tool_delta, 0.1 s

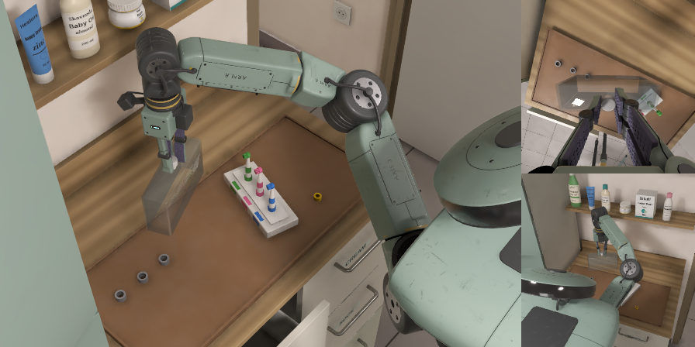R -173 1022 973, -1 100 0, 30 0 95, 21. Base. Camera 1260, 0 74 67, 100 0 0

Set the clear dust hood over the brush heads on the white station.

R462537482500499469490 B500500500
